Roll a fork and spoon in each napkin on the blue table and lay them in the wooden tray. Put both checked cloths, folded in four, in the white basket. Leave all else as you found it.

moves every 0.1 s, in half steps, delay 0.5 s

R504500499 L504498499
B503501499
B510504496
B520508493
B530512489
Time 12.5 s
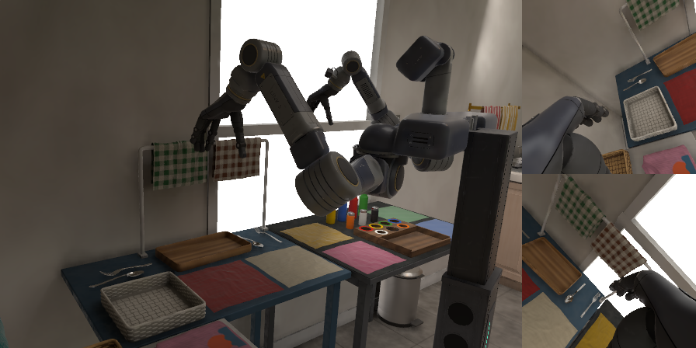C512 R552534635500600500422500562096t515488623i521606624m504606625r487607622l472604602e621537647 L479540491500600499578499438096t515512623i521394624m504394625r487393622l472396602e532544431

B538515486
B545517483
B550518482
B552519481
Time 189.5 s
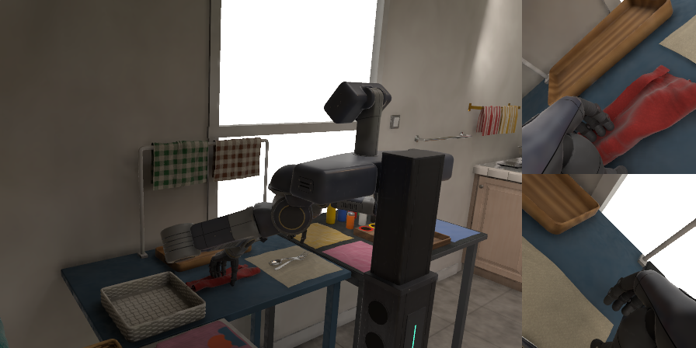C512 R544664673499600501427498568048t515516624i521578626m504578625r487578621l473580609e638616628 L476673594499600502560502420047t515484624i521422625m504421625r487423622l472422609e452605506

L500502497501500501500t500489496i500511497m500506499r500506500l500506500
L500502497501500501500i500512497m500506499r500506499l500505500
L501502499501500501500t501487495i500512497m500506499r500505499l500504500
L501502499501500501500i499513497r500505499l500503500
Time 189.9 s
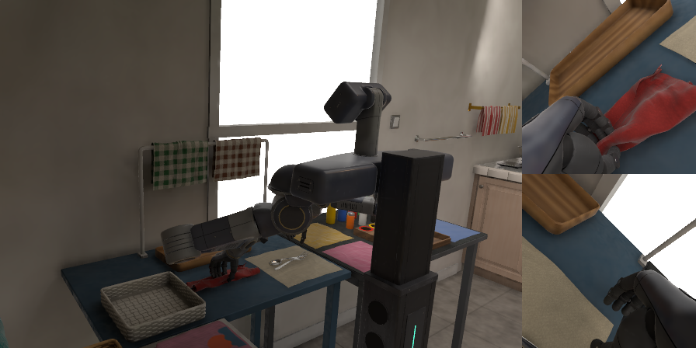C512 R544664673499600501427498568048t515516624i521578626m504578625r487578621l473580609e638616628 L476674594498600503560504420012t517460619i520435624m504430624r487429622l472427609e452606506

L501502499501500501500t501485494i499513496m500505499l500503500
L500502497501500501500i499514496m501506499r501505500
L500504497501500501500t501484493m501506498l501502500
L500504497501500501500t501483493r501505499l501502500
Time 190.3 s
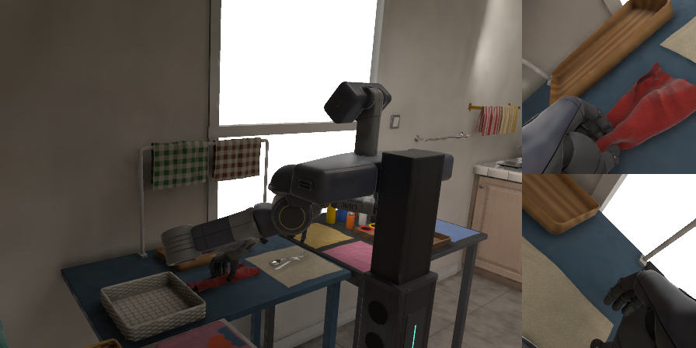C512 R544664673499600501427498568048t515516624i521578626m504578625r487578621l473580609e638616628 L476674594497600504560505420007t517459620i521436624m504436624r487435622l472434609e452607505

L500502497501500501500i500515495m500506498
hold
L501504499r500504499l500501500
Lt500482492m500506498
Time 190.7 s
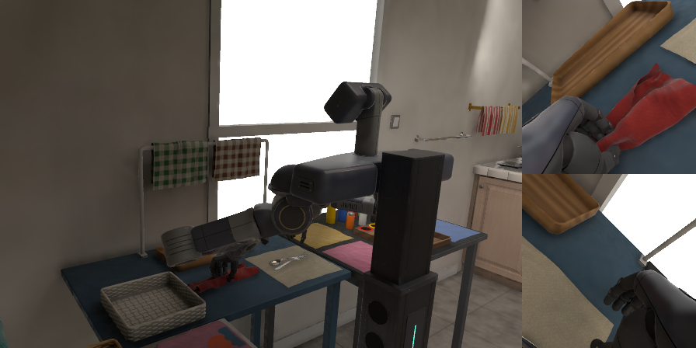C512 R544664673499600501427498568048t515516624i521578626m504578625r487578621l473580609e638616628 L476673594496600506560507420007t517459621i520437625m504438624r487437622l472438609e452607505

Ll500501500
Lr500503499
Li500515495r500504499
L500504497
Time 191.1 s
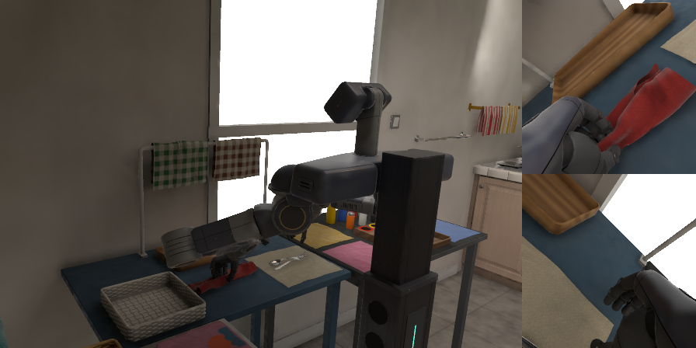C512 R544664673499600501427498568048t515516624i521578626m504578625r487578621l473580609e638616628 L476673594495600507559509420006t518459621i521437625m504439624r488439622l473440609e453608504

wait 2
L500502497r501506498l500501500
L500498497
L500492497t501481492i499515495
L501486499i499515495
L501482499t500485494i499513496
L501480499t500486494i499512496m500504499l500501500
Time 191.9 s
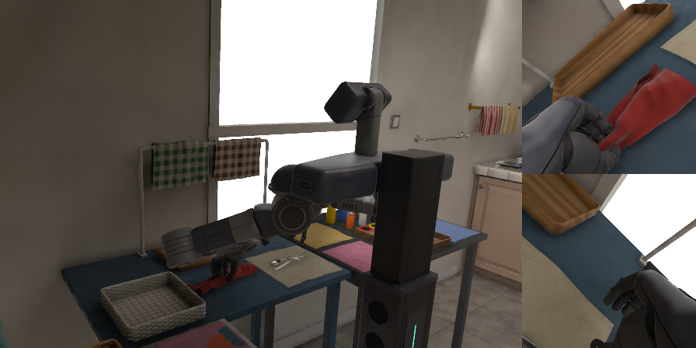C512 R544664673499600501427498568048t515516624i521578626m504578625r487578621l473580609e638616628 L476673594495600507559509420006t518460621i521438625m504440624r487440622l473441609e453608504

L500478497t500485494i499513496e495484503
L500482497t500484492i499514495m500505498
L500486500t501482492i499515495l500501500
L501488499m501506498l500502500
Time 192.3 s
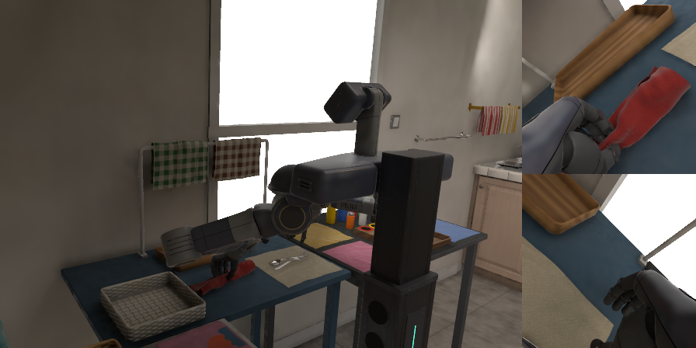C512 R544664673499600501427498568048t515516624i521578626m504578625r487578621l473580609e638616628 L476671594495600507559508420000t518456621i521440624m504442624r488444621l473442609e452607504

hold
Li500516494
Lt501481492
Lt501481491
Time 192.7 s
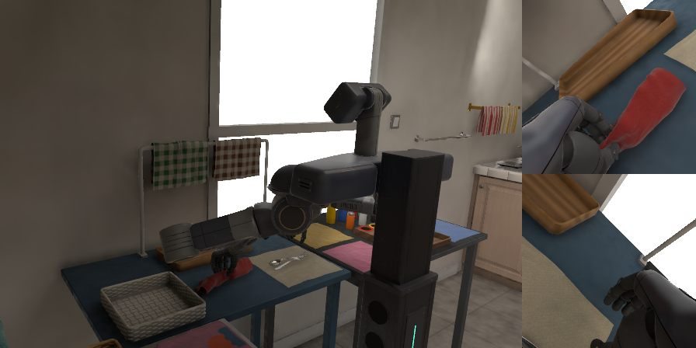C512 R544664673499600501427498568048t515516624i521578626m504578625r487578621l473580609e638616628 L476668594495600507559508420000t517456621i520440625m504443624r488445621l473443609e451604504

Ll500501500
Li500517494m500507498
hold
L499500499m500507497
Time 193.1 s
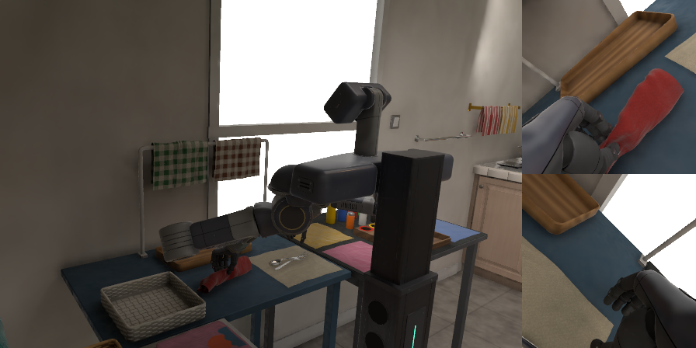C512 R544664673499600501427498568048t515516624i521578626m504578625r487578621l473580609e638616628 L476666594495600507559508420000t518456621i520440625m505443624r488445621l472444609e451604504

Lt500480491l500501500
Li499518493
Lm500507497
hold
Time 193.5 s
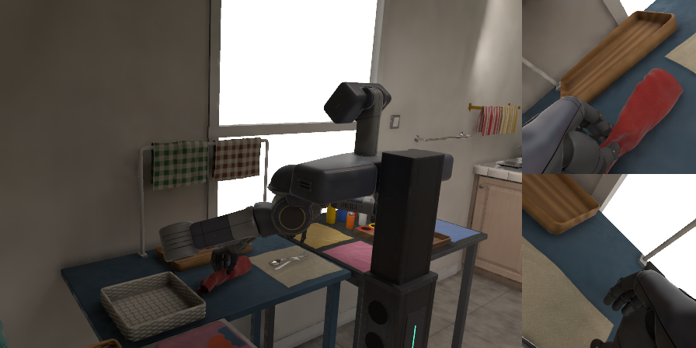C512 R544664673499600501427498568048t515516624i521578626m504578625r487578621l473580609e638616628 L476667594495600507559508420000t518456622i521440626m505443625r488445621l472445609e451604504

hold
Lt500479490
Lr500502499
L501496499
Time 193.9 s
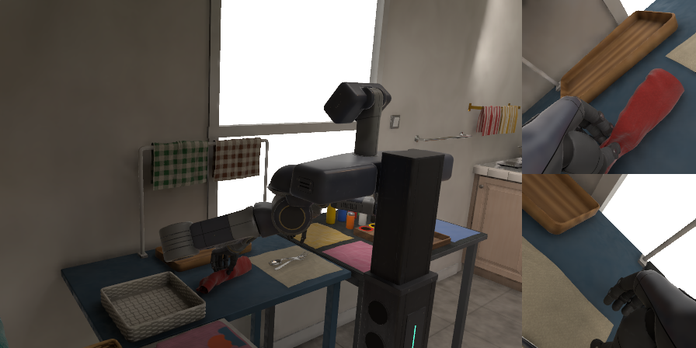C512 R544664673499600501427498568048t515516624i521578626m504578625r487578621l473580609e638616628 L476667594495600507559508420000t518456622i522440626m504443625r488445621l472446609e451604504

L501494499l500501500
L500492500501502501500
L500490500501504501500
L499486501501506501500
L500484503501506499500
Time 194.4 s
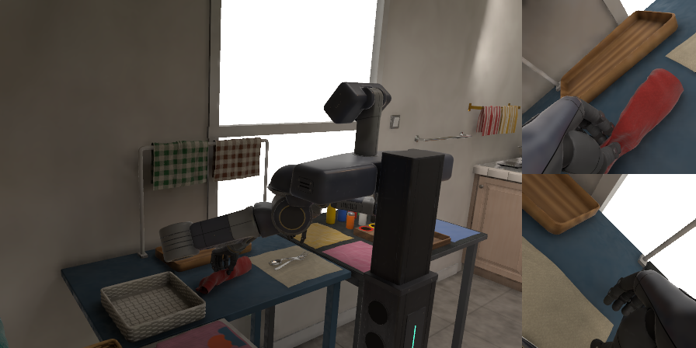C512 R544664673499600501427498568048t515516624i521578626m504578625r487578621l473580609e638616628 L476667594495600507559508420000t519456622i523440626m504443625r488445621l472446609e451604504

L500482503501506499500
L500482503501506501500
L500484503501506501500
L502486504501506501500
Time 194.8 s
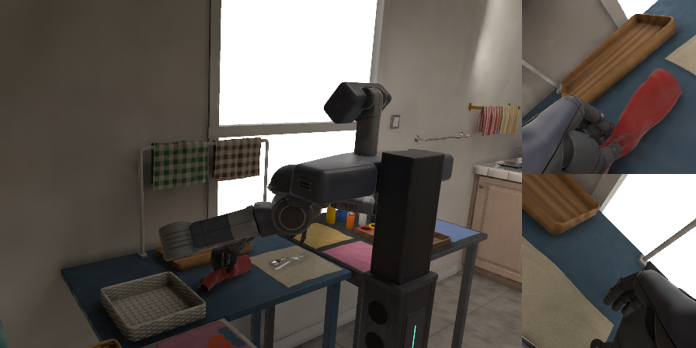C512 R544664673499600501427498568048t515516624i521578626m504578625r487578621l473580609e638616628 L476665594494600507558509419000t519456622i523440626m504444625r487445621l472447609e451603504

L501488501500504500500
L501490499500504500500
L500494500
L500496500
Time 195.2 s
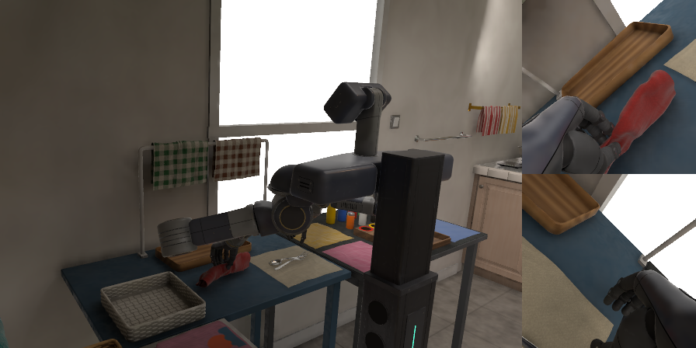C512 R544664673499600501427498568048t515516624i521578626m504578625r487578621l473580609e638616628 L476662595495600508554510416000t519456622i523440626m504444625r487445621l472447609e450600503

L501498499e499494504
hold
hold
hold
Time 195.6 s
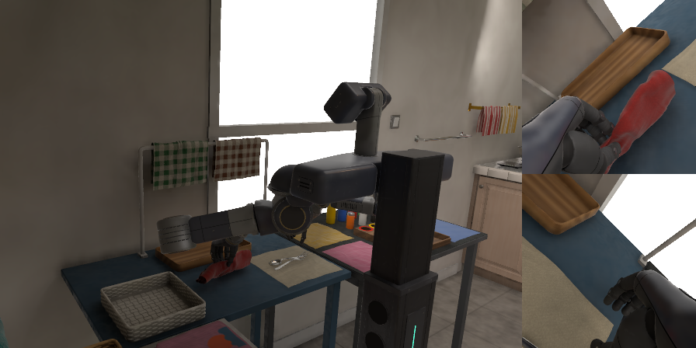C512 R544664673499600501427498568048t515516624i521578626m504578625r487578621l473580609e638616628 L476660596495599509551510415000t519456622i523440626m504444625r487445621l472447609e450598503

hold
hold
hold
hold
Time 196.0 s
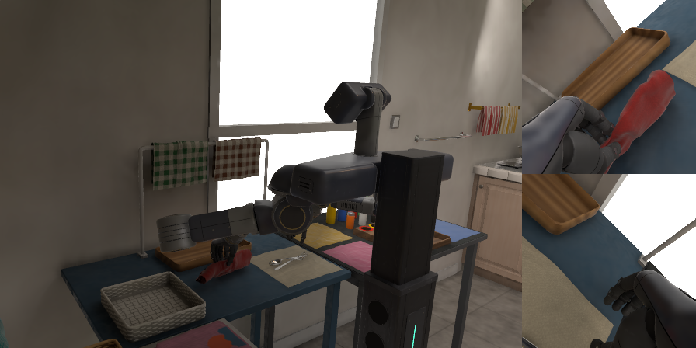C512 R544664673499600501427498568048t515516624i521578626m504578625r487578621l473580609e638616628 L476659596495599509551510415000t519456622i523440626m504444625r487445621l472447609e450597503

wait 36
L499494501
L496488507501502501500
L495484512
L494480513503502500500
L492480515
L489478515501502501500
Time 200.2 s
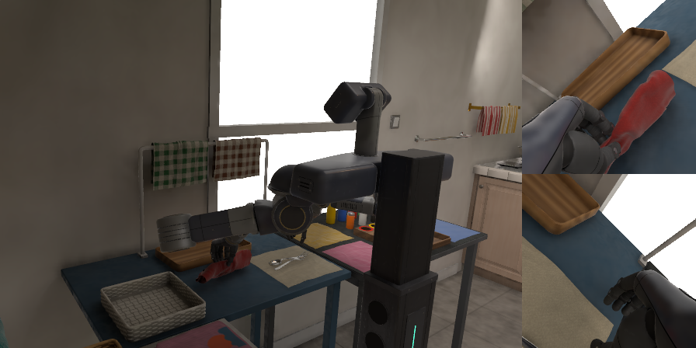C512 R544664673499600501427498568048t515516624i521578626m504578625r487578621l473580609e638616628 L475659596495599509551510415000t519456622i523440626m504444625r487445621l472447609e449597503

L490476518503502503500
L490478520504504501500e498480514
L489478525504504501500e498484514
L487480526503502503500e498488517
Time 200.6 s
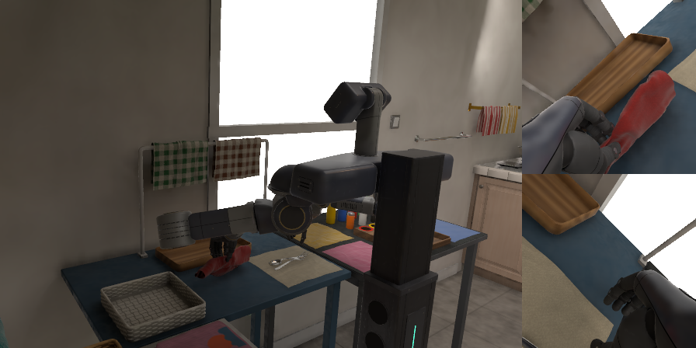C512 R544664673499600501427498568048t515516624i521578626m504578625r487578621l473580609e638616628 L474656599495599510550511414000t519456622i523440626m504444625r487445621l472447609e449596504

L486484528503502503500
L486486531504504501500
L485488532504504501500
L485490535506504503500
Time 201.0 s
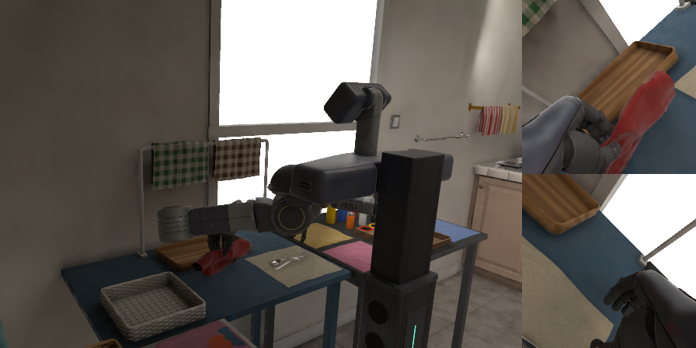C512 R544664673499600501427498568048t515516624i521578626m504578625r487578621l473580609e638616628 L472652604494599512548513413000t519456622i523440626m504444625r487445621l472447609e448592506

L482490538506504503500
L482490541506504503500e502490528
L481490542506504503500e503490532
L480492544506504503500
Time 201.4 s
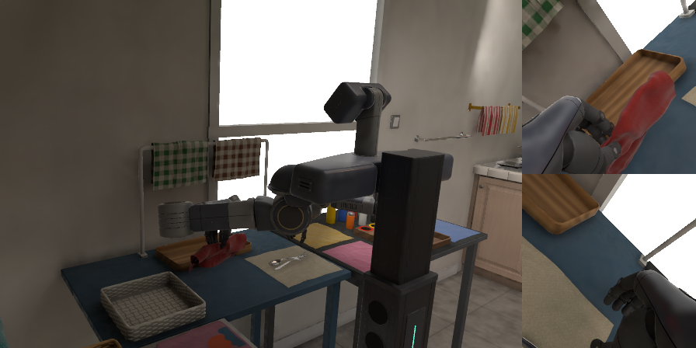C512 R544664673499600501427498568048t515516624i521578626m504578625r487578621l473580609e638616628 L468648612493599515545516412000t519456622i523440626m504444625r487445621l472447609e448590511

L481494545504504501500
L483494543504504501500
L480494544506504503500
L480496544506504503500e508500534
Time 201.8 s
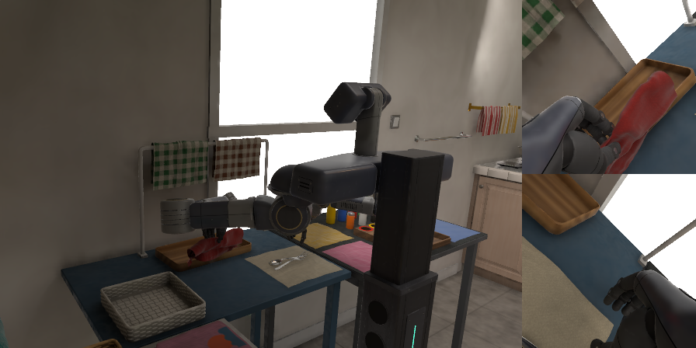C512 R544664673499600501427498568048t515516624i521578626m504578625r487578621l473580609e638616628 L464646621491598518542520412000t519456622i523440626m504444625r487445621l472447609e449589516

L482498541506504503500e508496534
L481502539506502503500
L481510539506502503500
L484516539506502503500
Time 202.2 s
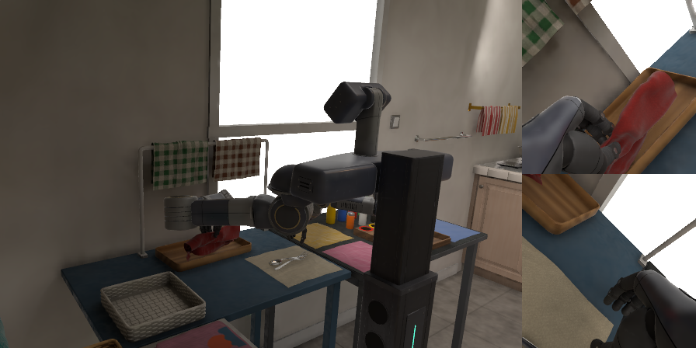C512 R544664673499600501427498568048t515516624i521578626m504578625r487578621l473580609e638616628 L459645632491597522539524411000t519456622i523440626m504444625r487445621l472447609e450590522

L484522536
L482524535504500501500
L482526532506500503500
L483526528
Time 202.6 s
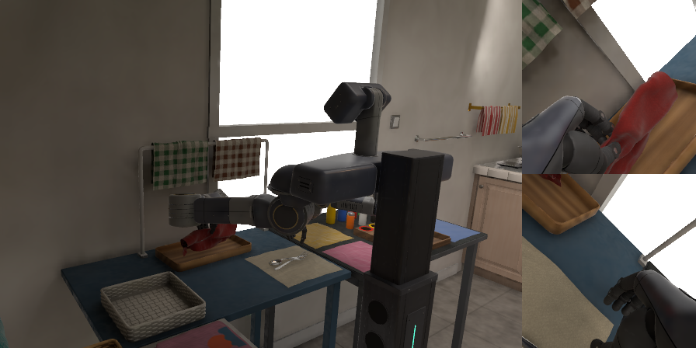C512 R544664673499600501427498568048t515516624i521578626m504578625r487578621l473580609e638616628 L455646640490596525537527411000t519456622i523440626m504444625r488445621l472447609e451589527

L484528524503500503500e516510530
L483526522e517510532
L483522522504500501500e517512529
L484518524e519510530
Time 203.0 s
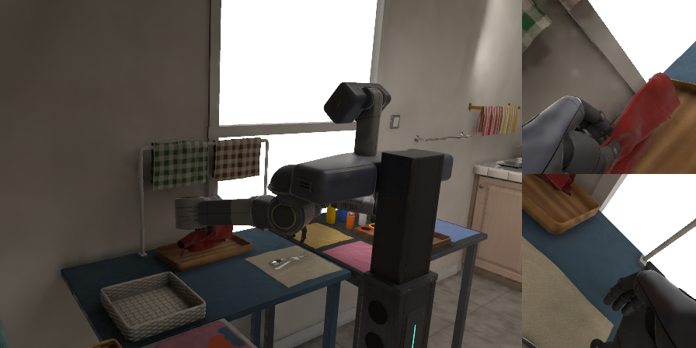C512 R544664673499600501427498568048t515516624i521578626m504578625r487578621l473580609e638616628 L451651649489595528536530411000t519456622i523440626m504444625r488445621l472447609e454594534

L483512525
L480508525501500501500
L483506522
L488506516504500501500
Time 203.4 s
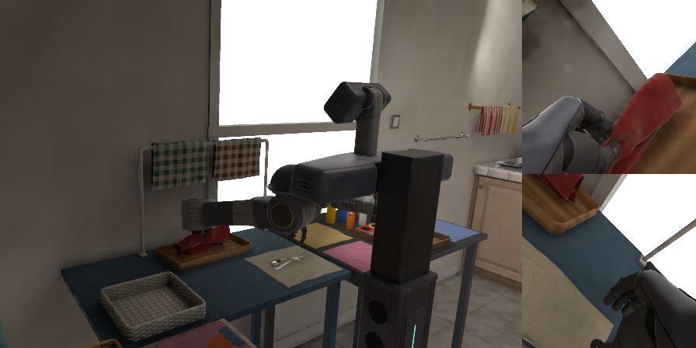C512 R544664673499600501427498568048t515516624i521578626m504578625r487578621l473580609e638616628 L447658656488595530535532412000t519456622i523440626m504444625r488445621l472447609e458597541

L492510509
L493512505
L496514502
L500512500
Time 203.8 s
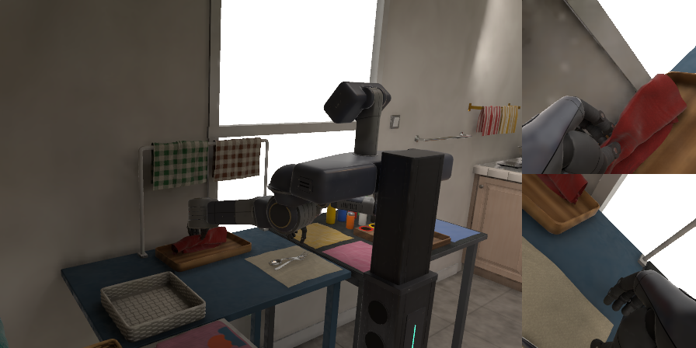C512 R544664674499600501427498568048t515516624i521578626m504578625r487578621l473580609e638616628 L443661662488594531535533412000t519456622i523440626m504444625r488445621l472447609e462598548

L501508499
hold
hold
hold
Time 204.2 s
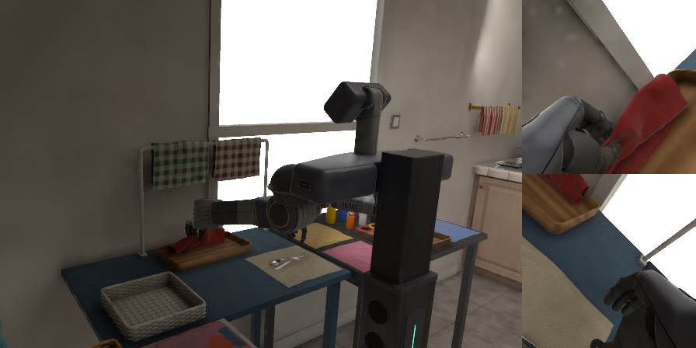C512 R544664673499600501427498568048t515516624i521578626m504578625r487578621l473580609e638616628 L441664664488594532535534413000t519456622i523440626m504444625r488445621l472447609e465600551

hold
hold
L505496494
hold
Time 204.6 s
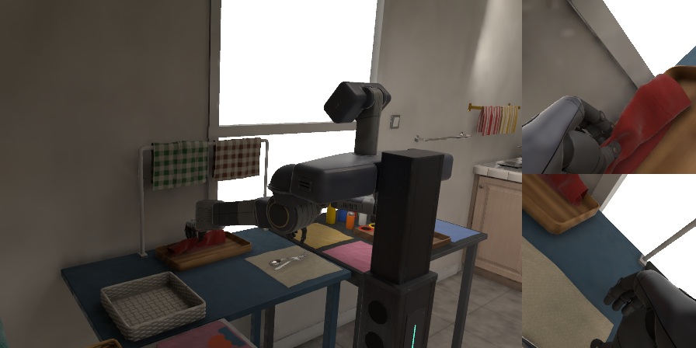C512 R544664673499600501427498568048t515516624i521578626m504578625r487578621l473580609e638616628 L441665665487594532535535413000t519456622i523440626m504444625r488445621l472447609e466601551

L503496494
hold
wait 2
L503502494500498500500
L503506494
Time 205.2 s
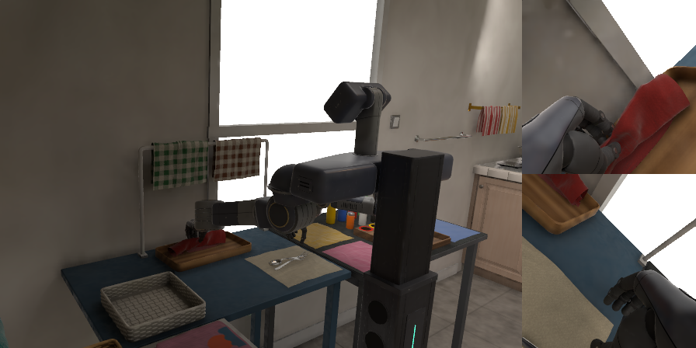C512 R544664674499600501427498568048t515516624i521578626m504578625r487578621l473580609e638616628 L441665664487594532535535413000t519456622i523440626m504444625r488445621l472447609e465601551

L505512494500496500500
L505512494500496500500
L505512494500496500500
L503508494
hold
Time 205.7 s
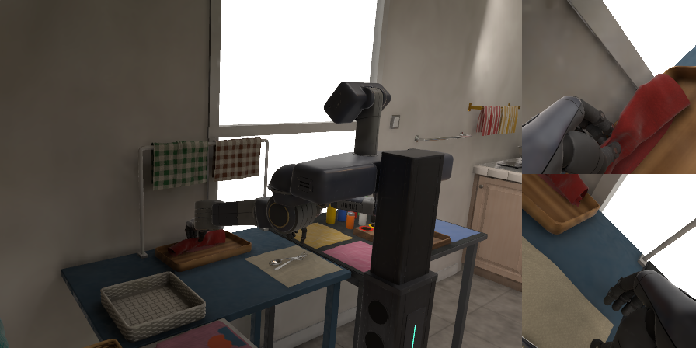C512 R544664673499600501427498568048t515516624i521578626m504578625r487578621l473580609e638616628 L441665664487594532535535413000t519456622i523440626m504444625r488445621l472447609e465601551

L503500497
hold
hold
hold
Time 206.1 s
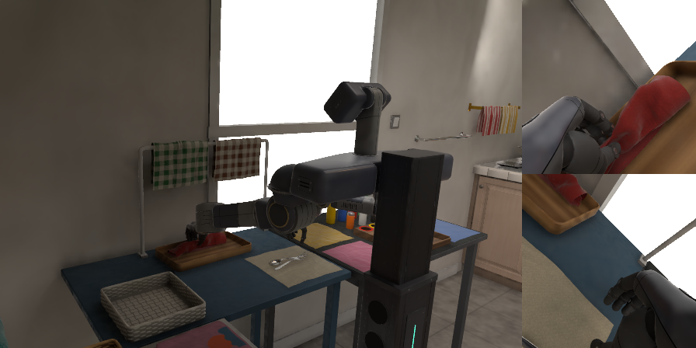C512 R544664673499600501427498568048t515516624i521578626m504578625r487578621l473580609e638616628 L442668664486594532538534414000t519456622i523440626m504444625r488445621l472447609e466603551

hold
Lt499483492i497516494r500501500l500499500
Lt498493497i498511496m500503498r500499500l500497500
Lt497509502i499500499m500495500r500493501l500491500
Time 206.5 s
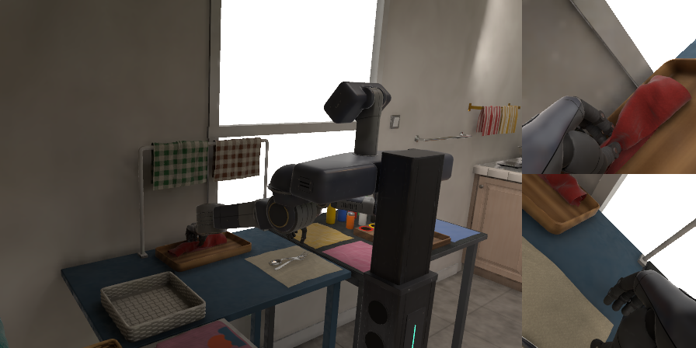C512 R544664673499600501427498568048t515516624i521578626m504578625r487578621l473580609e638616628 L442669664486594531538534414000t519456622i523440626m504444625r488445621l472447609e467603551

Lt497513502i500497499m500494500r500491501l500493500
Lt497514502m500493501r500493501l500494500
Lt498509501m500497500l500495500
Lt499503500m500499500
Lr500499500l500496500
Lt500503500i500496500m500496500r500496500l500495500
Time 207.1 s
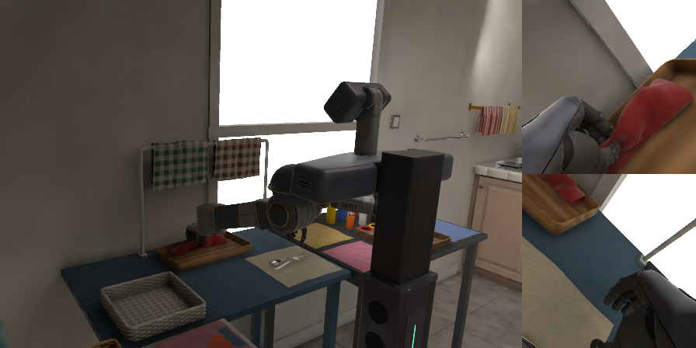C512 R544664673499600501427498568048t515516624i521578626m504578625r487578621l473580609e638616628 L442669664486594531538534414001t518458623i521441626m504443625r487444621l472444609e467603551

hold
hold
Lt500501500
Lt500504500i500496500m500495500r500495500l500495500
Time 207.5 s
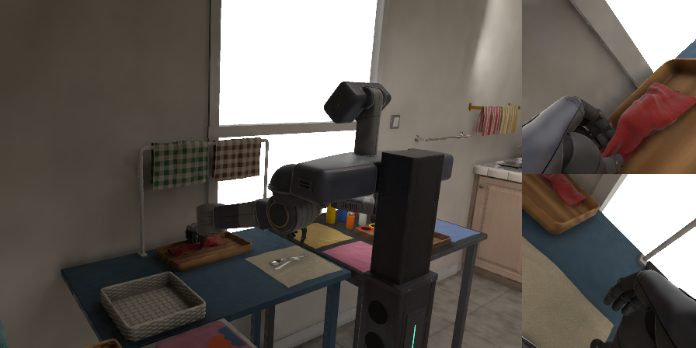C512 R544664673499600501427498568048t515516624i521578626m504578625r487578621l473580609e638616628 L442669664486594531538534414018t515470624i521437625m504437625r487437622l472435609e467603551

Lm500496500
hold
Lr500499500l500499500
L503494494t500502500i500498500m500498500r500499500l500499500
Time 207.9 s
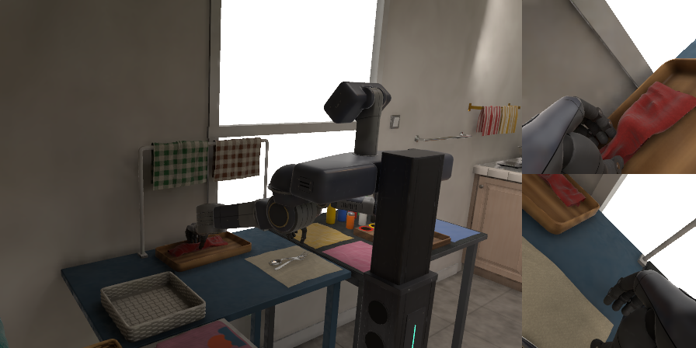C512 R544664673499600501427498568048t515516624i521578626m504578625r487578621l473580609e638616628 L442669664486594531538534414025t515473624i521433625m504433625r487433622l472431609e467603551

L504486493t500501500i500499500m500499500
L505474491t500503500i500498500m500498500r500498500l500498500e488480495
L508462488497500500500t501501500m500499500r500499500e484472494
L509456487t501503500i500498500m500498500r500498500l500498500e482472490
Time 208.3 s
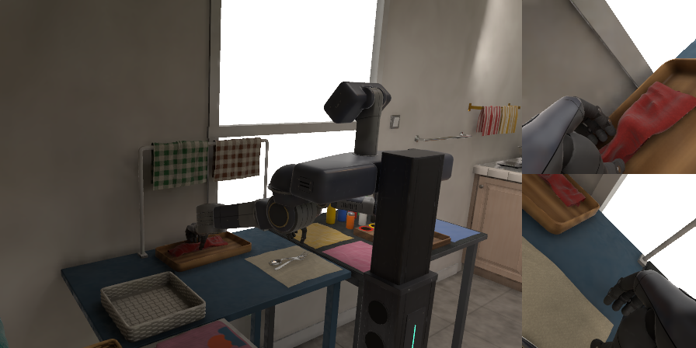C512 R544664673499600501427498568048t515516624i521578626m504578625r487578621l473580609e638616628 L442669664486594531538534414032t515477624i521430625m504429625r487428622l472427609e467603551

L512454487497500497500t500501500m500499500r500499500
L512460484497500497500t500503500i500498500m500498500r500498500l500498500
L513466482t500501500m500499500r500499500
L519478482496500499500t500502500i500498500m500498500r500498500l500498500
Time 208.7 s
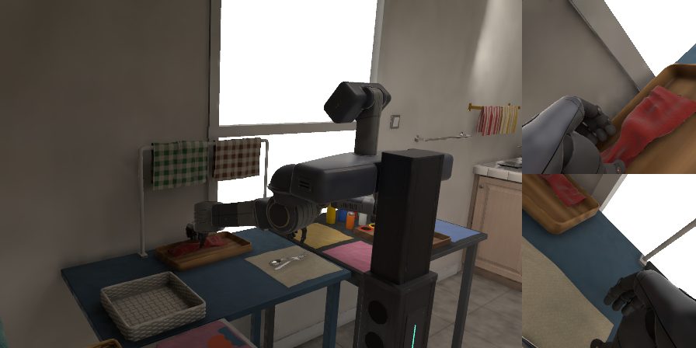C512 R544664673499600501427498568048t515516624i521578626m504578625r487578621l473580609e638616628 L442665663486594531538534414035t514478624i521428625m504428625r487427622l472425610e465602550

L527486481494498497500i500499500m500499500r500499500
L541492481493498496500t500502500i500498500m500498500r500498500l500498500
L554492479491498498500t500501500i500499500m500499500r500499500l500499500
L565492478489496498500t500502500i500499500m500498500r500498500l500499500e502486507
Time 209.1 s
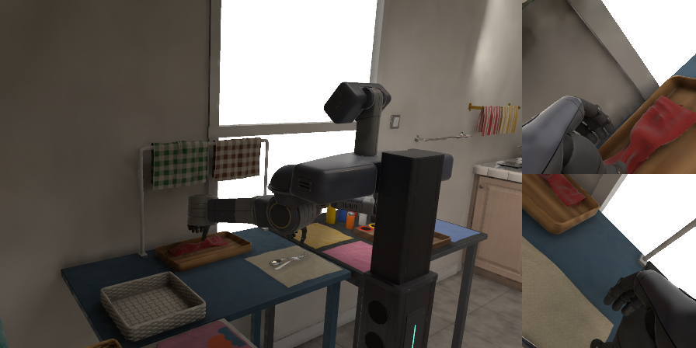C512 R544664673499600501427498568048t515516624i521578626m504578625r487578621l473580609e638616628 L445657660487595529538532413039t515480624i521426625m504426625r487425622l472423610e461596547

L575494479489496498500t500501500m500499500r500499500e507484517
L581494479488496495500t500502500i500499500m500499500r500499500l500499500e508486515
L579496477488496495500t500501500e511488521
L575496479488498495500t500502500i500498500m500499500r500499500l500498500
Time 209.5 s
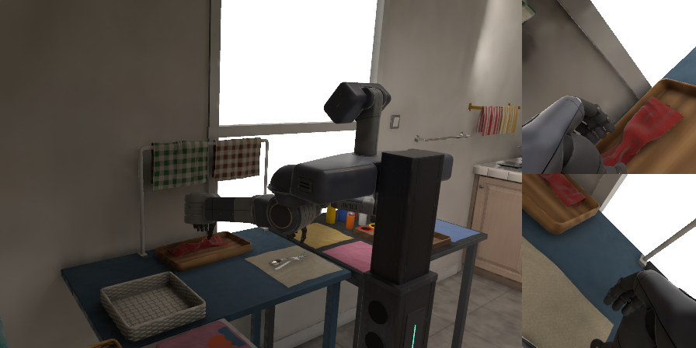C512 R544664673499600501427498568048t515516624i521578626m504578625r487578621l473580609e638616628 L453654656489596524540526412043t515482624i521424625m504424625r487423622l472421610e458593544

L571498480490498496500t500501500
L566502481491500495500
L561510480491500495500
L561522480491500495500
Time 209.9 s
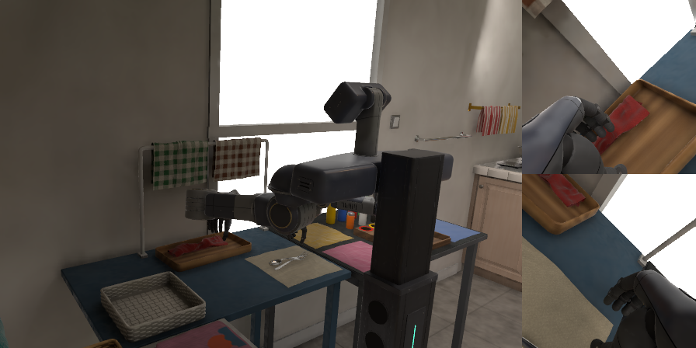C512 R544664674499600501427498568048t515516624i521578626m504578625r487578621l473580609e638616628 L470653651491598515544518412046t515484624i521423625m504423625r487422622l472420610e460590547

L563532481493500493500e518512522
L560536481494500495500
L551538482494500495500
L542532484496500496500
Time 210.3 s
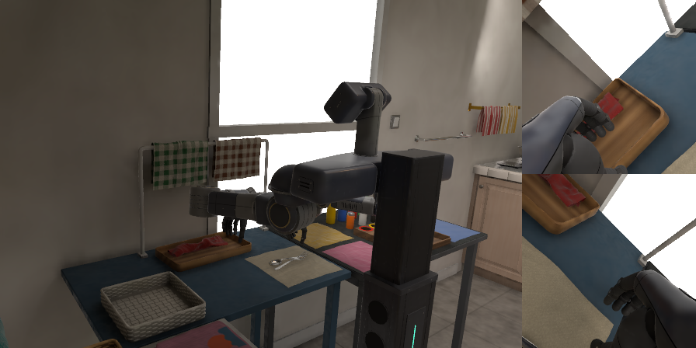C512 R544664673499600501427498568048t515516624i521578626m504578625r487578621l473580609e638616628 L485654647494599508545510411048t515484624i521422625m504422625r487422622l472419610e462590550

L528522487497500497500
L517512493
L505504497
hold
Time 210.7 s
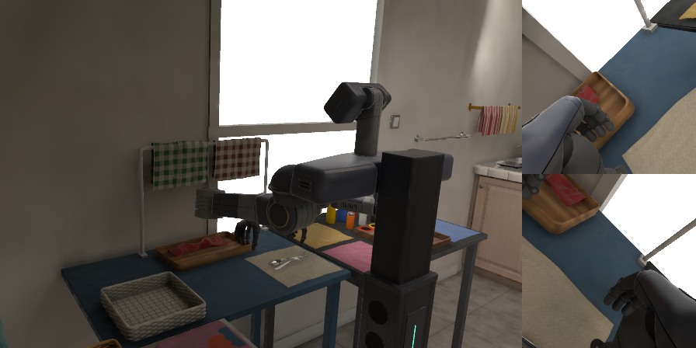C512 R544664674499600501427498568048t515516624i521578626m504578625r487578621l473580609e638616628 L498662643498600503545504411048t515484624i521422625m504422625r487422622l472419610e466594554

hold
hold
hold
hold
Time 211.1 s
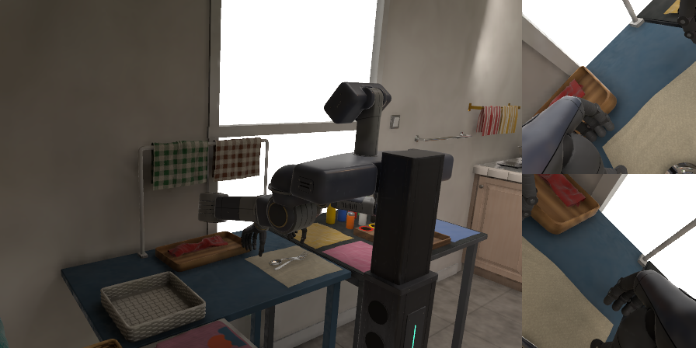C512 R544664674499600501427498568048t515516624i521578626m504578625r487578621l473580609e638616628 L502665642499600501545502411048t515484624i521422625m504422625r487422622l472419610e467596555

L496498499
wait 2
L500500497
R500504497 L500504497
R501512496 L500510497
R501522496 L500518497
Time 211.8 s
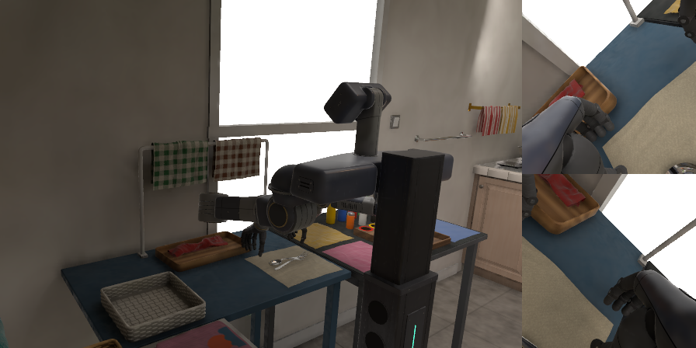C512 R544664674499600501427498568048t515516624i521578626m504578625r487578621l473580609e638616628 L502665642499600501545502411048t515484624i521422625m504422625r487422622l472419610e467596555

R504526496 L500524497e507506507
R504530496 L500528497
R504528496 L500526497
R503524494 L501520499
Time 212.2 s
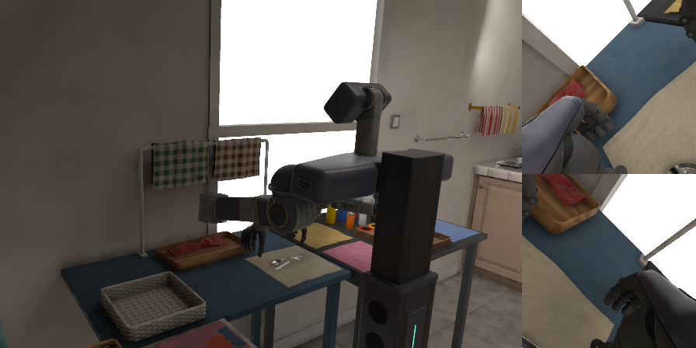C512 R544665673499600501427498568048t515516624i521578626m504578625r487578621l473580609e638617627 L501666642499600501545502411048t515484624i521422625m504422625r487422622l472419610e467597555

R501514496 L501512499
R500506497 L500506497
hold
hold
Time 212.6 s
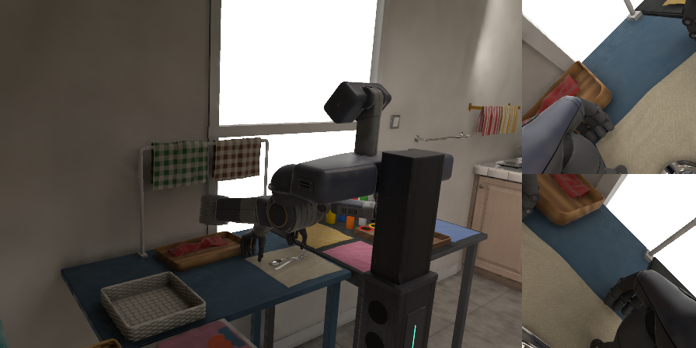C512 R545672673499600501427498568048t515516624i521578626m504578625r487578621l473580609e638620625 L501672642499600501545502411048t515484624i521422625m504422625r487422622l472419610e469599555

R500506497t500504500i500497500m500498500r500494500l500494500 L500506497t501496500i500502500m500501500r500505500l500506500
R501506496501500501500t501512499i500493499m500496499 L501508496501500501500t501487498i500507499m500504499
R503508494t502522496i500488498m500494498 L501508493t502476496i499512499m500506499
R503508497503500503500t503529493i499485497m500492498r500497500l500497500 L500508494503500503500t503470493i499514498m500508498r500503500l500502500
